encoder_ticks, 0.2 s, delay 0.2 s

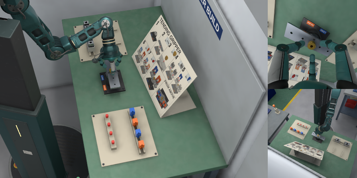R joints 55 13 100 -44 -112 -96, 229 -336 112, 2 -4 -100, 91 42 0, 50, tips 0 -33 153, 29 17 152, -29 17 153. Torso joints 820. Base. Camera -945 -680 1548, 59 11 -80, 22 -97 2
2673,2192,3187,1553,774,953,50,0,-33,153,29,17,152,-29,17,153,820,0,0,2048

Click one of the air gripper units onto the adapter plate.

2545,2016,3442,1529,906,1038,52,0,-34,153,30,17,152,-29,16,152,820,0,0,2048
